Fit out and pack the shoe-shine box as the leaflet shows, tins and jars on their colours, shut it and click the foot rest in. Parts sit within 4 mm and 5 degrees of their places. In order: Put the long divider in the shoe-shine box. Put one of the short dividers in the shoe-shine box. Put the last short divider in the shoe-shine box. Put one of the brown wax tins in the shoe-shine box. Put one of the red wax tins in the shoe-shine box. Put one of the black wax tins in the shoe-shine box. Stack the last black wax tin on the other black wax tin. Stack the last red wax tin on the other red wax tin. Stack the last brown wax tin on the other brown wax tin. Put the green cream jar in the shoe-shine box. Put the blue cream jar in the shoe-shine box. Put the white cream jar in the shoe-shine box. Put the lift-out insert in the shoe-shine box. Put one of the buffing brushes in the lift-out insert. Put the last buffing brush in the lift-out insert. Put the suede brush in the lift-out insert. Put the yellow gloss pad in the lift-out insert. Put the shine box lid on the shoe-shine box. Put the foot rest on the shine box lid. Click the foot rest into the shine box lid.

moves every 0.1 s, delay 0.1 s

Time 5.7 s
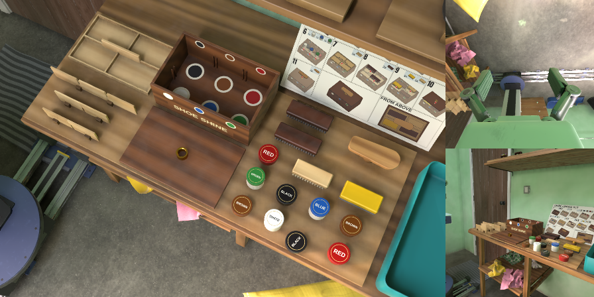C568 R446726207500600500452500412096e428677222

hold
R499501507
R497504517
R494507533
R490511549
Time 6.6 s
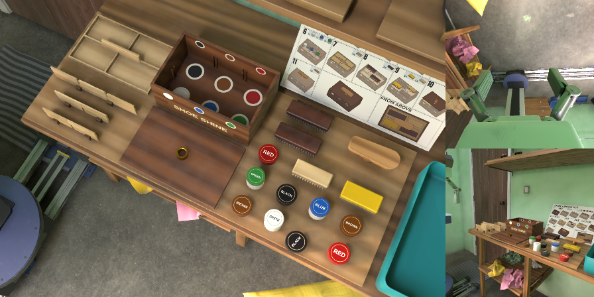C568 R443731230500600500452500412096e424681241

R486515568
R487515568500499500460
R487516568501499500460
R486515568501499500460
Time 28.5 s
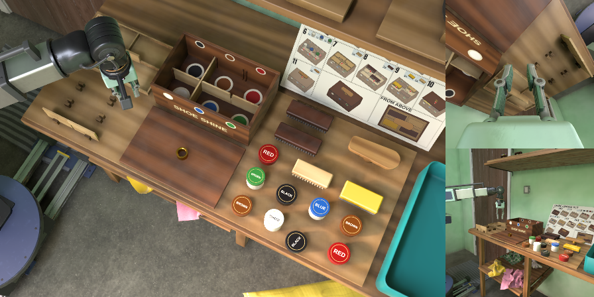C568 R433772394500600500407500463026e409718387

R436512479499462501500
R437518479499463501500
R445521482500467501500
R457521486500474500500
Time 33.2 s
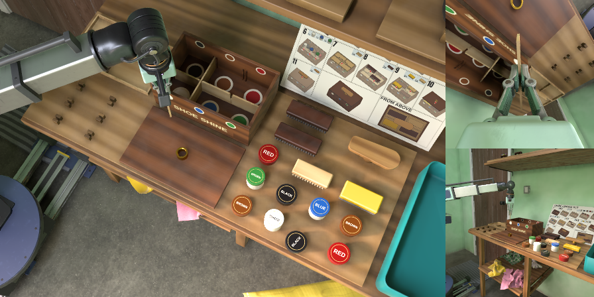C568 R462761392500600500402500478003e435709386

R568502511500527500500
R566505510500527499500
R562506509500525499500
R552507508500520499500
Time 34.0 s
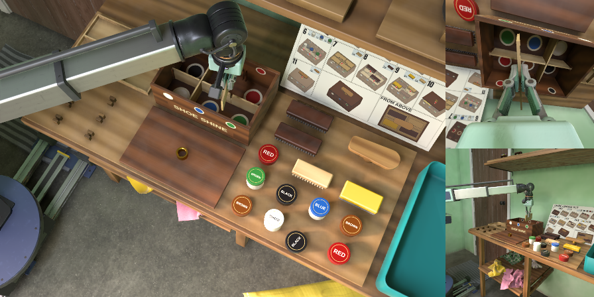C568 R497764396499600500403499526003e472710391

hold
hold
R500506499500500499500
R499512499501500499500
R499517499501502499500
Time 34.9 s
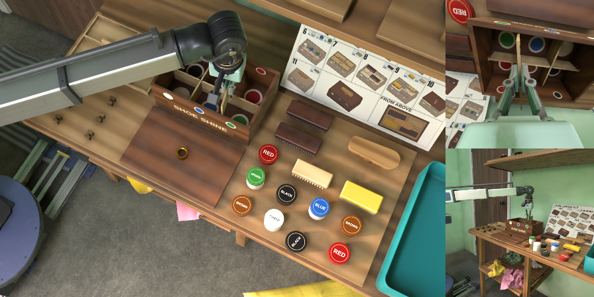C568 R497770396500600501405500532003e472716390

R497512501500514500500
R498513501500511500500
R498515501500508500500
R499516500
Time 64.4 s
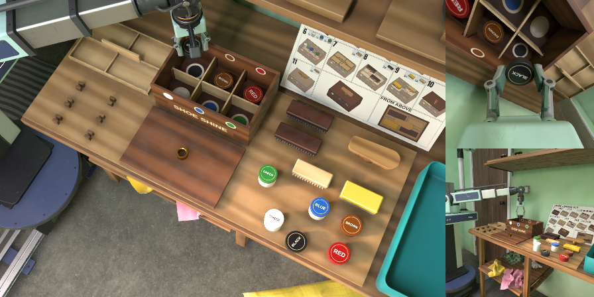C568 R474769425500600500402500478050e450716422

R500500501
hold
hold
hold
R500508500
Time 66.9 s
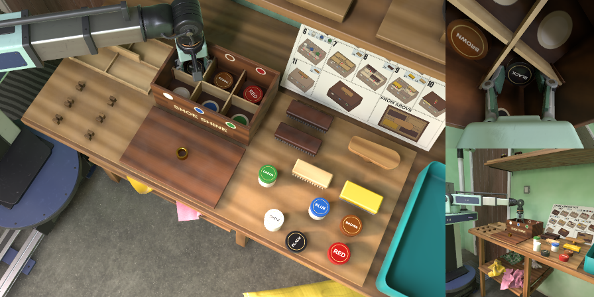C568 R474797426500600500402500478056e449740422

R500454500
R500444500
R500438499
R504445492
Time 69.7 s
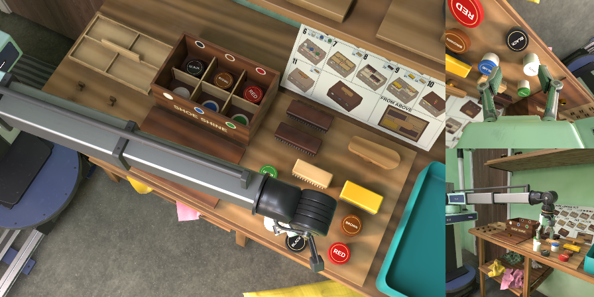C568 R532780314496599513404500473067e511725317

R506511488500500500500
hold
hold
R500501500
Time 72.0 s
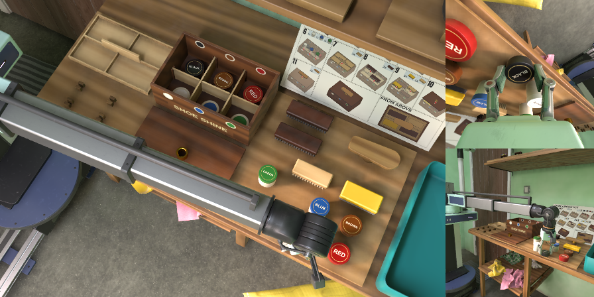C568 R534799308496599513404500472051e514742311

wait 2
R500490500
R500477501
R498459504
R495447509
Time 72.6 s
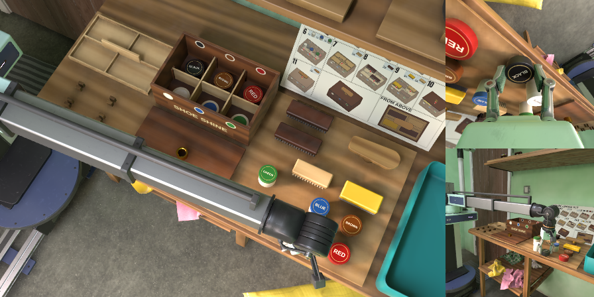C568 R535797308496599513404500472050e514740311

R490444518
R484447529
R477458542500501500500
R472470552
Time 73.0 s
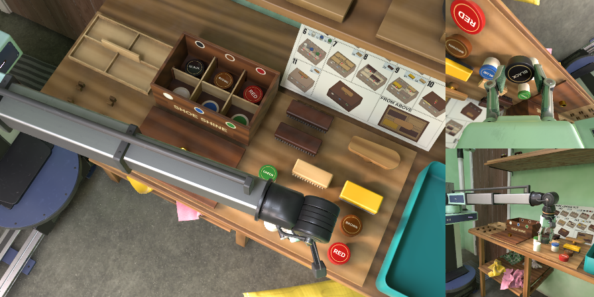C568 R533781312496599513404500472050e511724316

R468482558
R466489561500501500500
R465494562
R466496563
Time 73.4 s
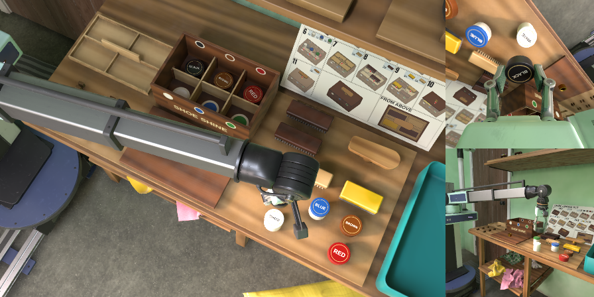C568 R522771332497599513404500473050e501717333

R466496563500501500500
R466496563
R465496563
R465496563501501500500
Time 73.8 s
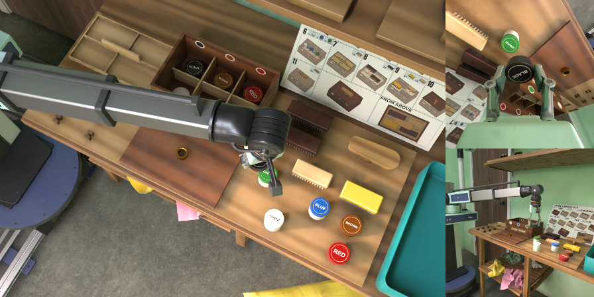C568 R512770353497599512403500474050e489716353

R465496563
R465496563501501501500
R465496563500501501500
R466496563
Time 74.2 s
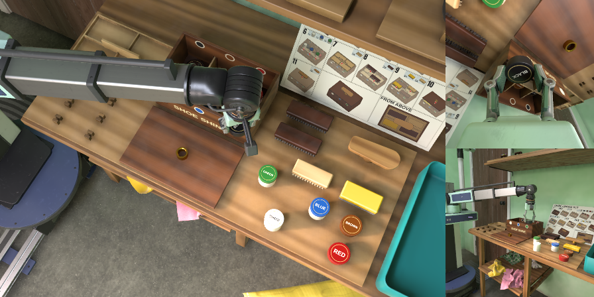C568 R500768374497599513403500475050e478715371

R466496563500501500500
R466497563
R465499563501501500500
R465501563501501500500
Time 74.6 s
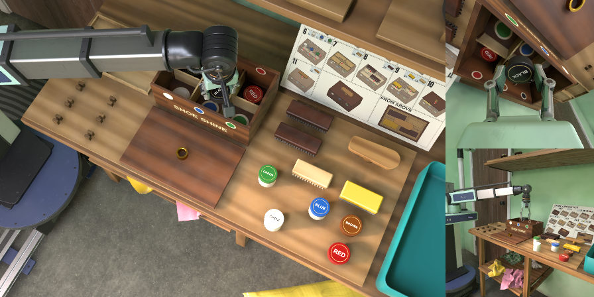C568 R490767396497599512403500476050e467714391

R466503561
R468505558500501500500
R474506548
R480505536
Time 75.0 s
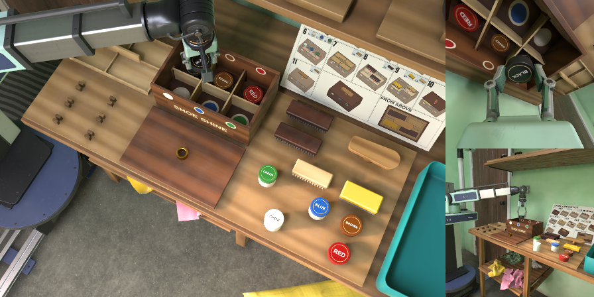C568 R479768417497599512403500477050e456715408

R489503521
hold
hold
R500500500
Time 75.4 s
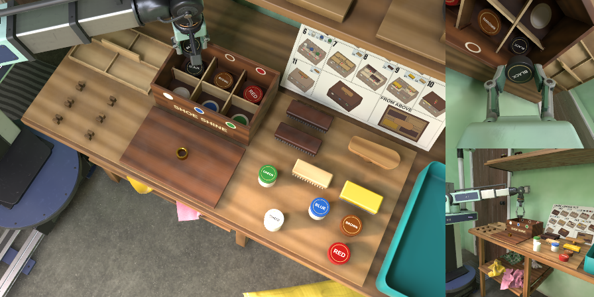C568 R474769426497599512402500478050e451717416

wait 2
R500506500501501500500
R500513500
R500522500
R500528500
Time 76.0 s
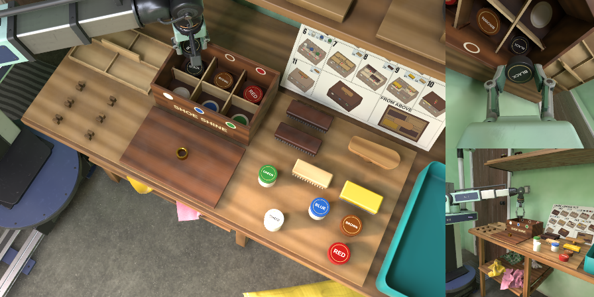C568 R474770426497599513402500478050e451718416

R499531500
R500531500
R499530500
R500529500
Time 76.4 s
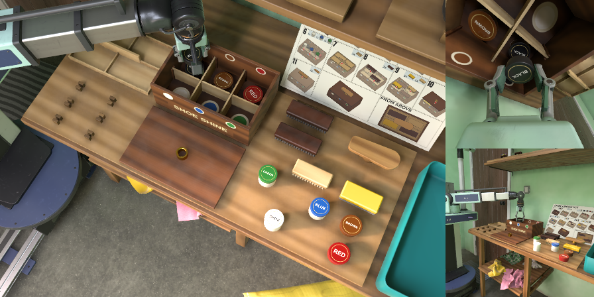C568 R474781426497599514402500479050e451726416

R500527500
R500523500
R500515499
R500508499
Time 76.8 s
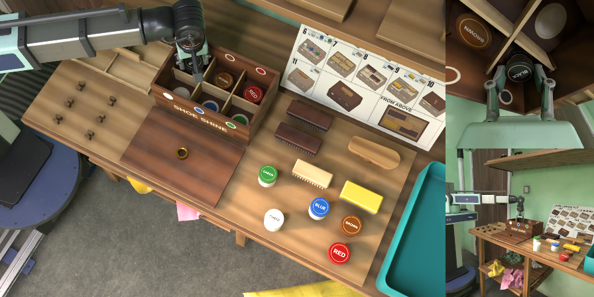C568 R474790426497599514402500479050e451734416

hold
R500501500
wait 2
R500501500500500500510
R500501500501500500505
hold
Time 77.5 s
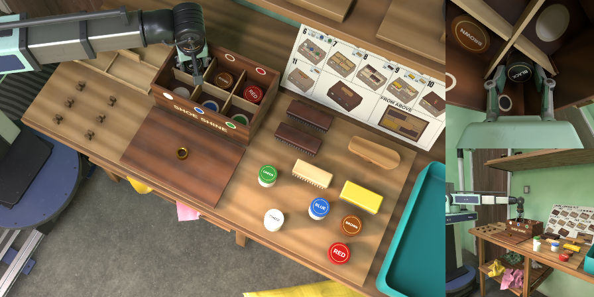C568 R474792426497599513402500479050e451736416

hold
hold
hold
R500494500
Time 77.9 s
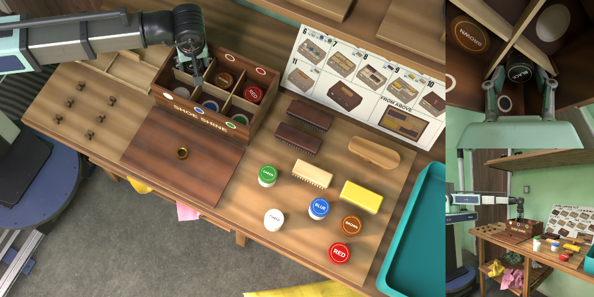C568 R474792426497599514402501479056e450736416

R500485500
R500470500
R500455500
R502447498499499500500
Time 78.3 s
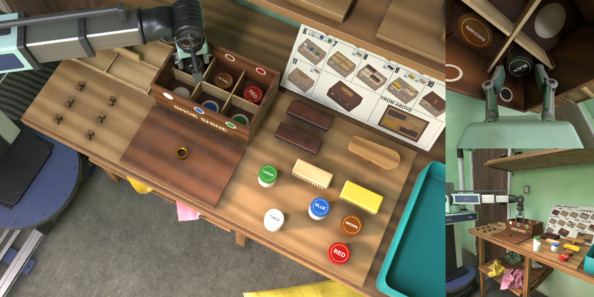C568 R474786426498599514402501479056e451732415

R505446494499498500500
R513458482499494500500
R523474467498490500500
R533490454497485500500
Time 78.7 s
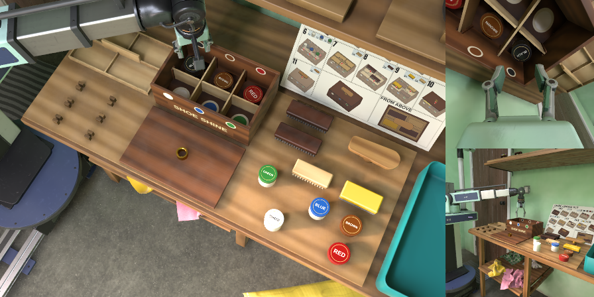C568 R475771424498599513403501476056e452718414

R539498445497483499500
R542502441496481499500
R543503439496481498500
R543503439496481498511
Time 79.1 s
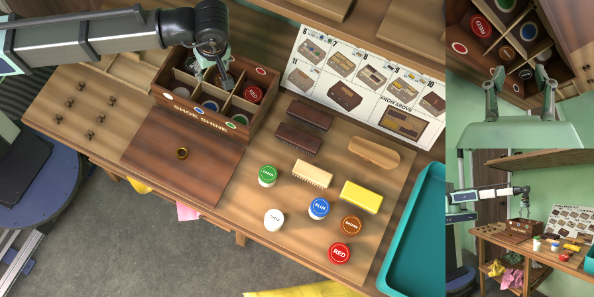C568 R488768405496600509410500457056e464715402

R543503439496481498500
R543503439496481497500
R543503440497481497500
R543503439497481497500
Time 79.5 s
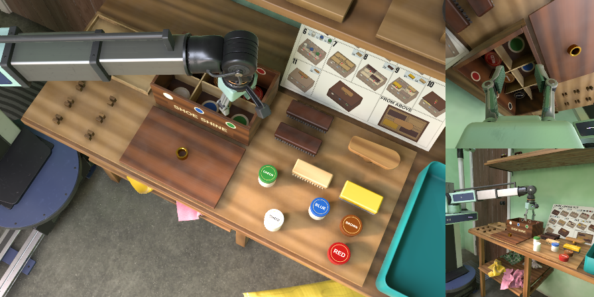C568 R502769384497600504422500438056e478716386

R544503439497480497500
R544504440497480497500
R544503439497481496500
R543503439497481496500
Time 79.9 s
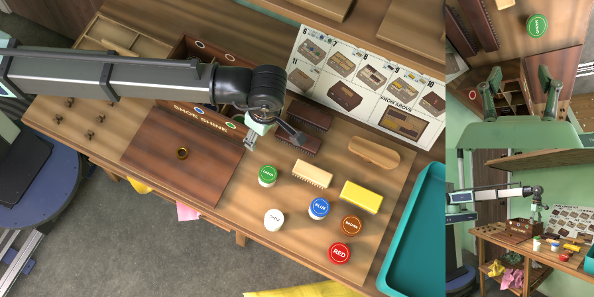C568 R516771363499600501438500422067e491716370

R543503440498481496500
R543503440498481496500
R544503440498481496500
R544503439498481496500
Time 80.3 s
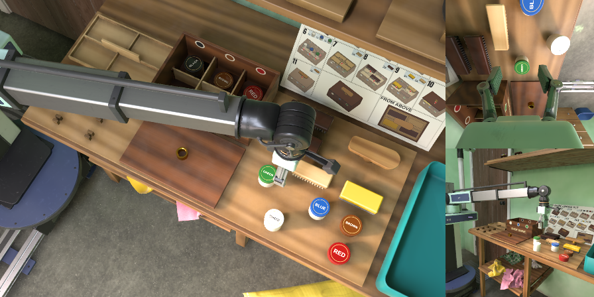C568 R529771345503600499454501411067e503717352

R544504439498481496500
R543507440499481496500
R542512441499481496500
R540519444499482496500
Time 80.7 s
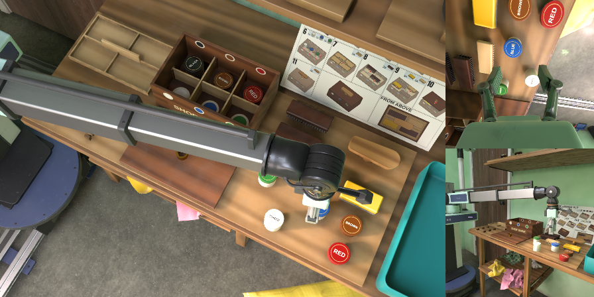C568 R544773322508600499478501402067e515718333

R538527447499483496500
R533530455499486496500
R525528465500489497500
R516520478500493498500
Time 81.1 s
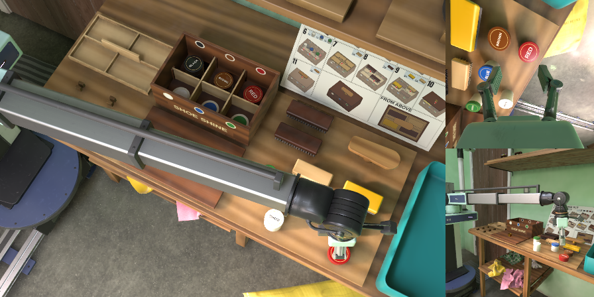C568 R556782305513599500497500400067e525725316

R508510489
hold
hold
hold
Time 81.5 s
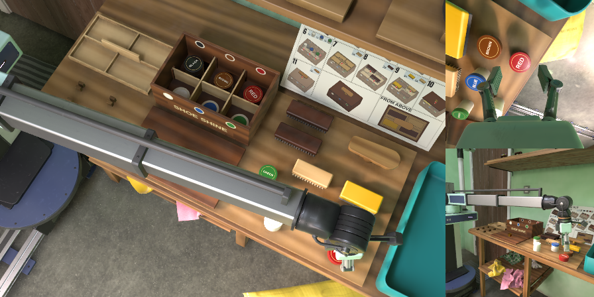C568 R559785301514599501501500400067e528730310

R500508500
R500517500
R500527500500499500500
R500531500
R499529500499499499500
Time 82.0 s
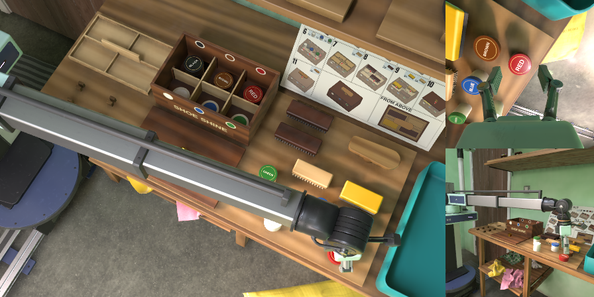C568 R559790301514599501501500400067e528734310

R499525500
R499517500
hold
hold
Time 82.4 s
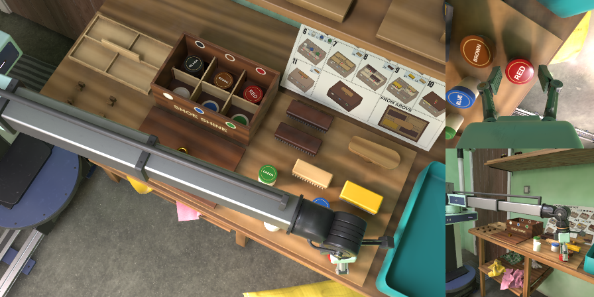C568 R559799301514599500502500400067e528742311

hold
R500500500500500500471
hold
hold
hold
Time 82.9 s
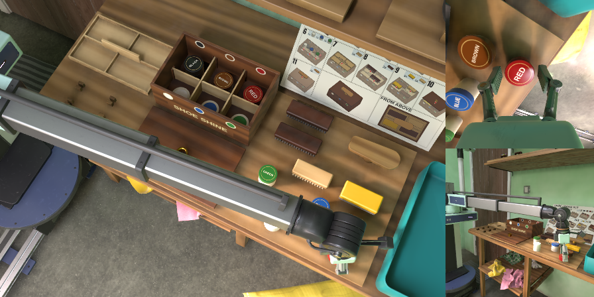C568 R559799301515599500502499400065e528743311

hold
hold
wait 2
R500490500
R499478502
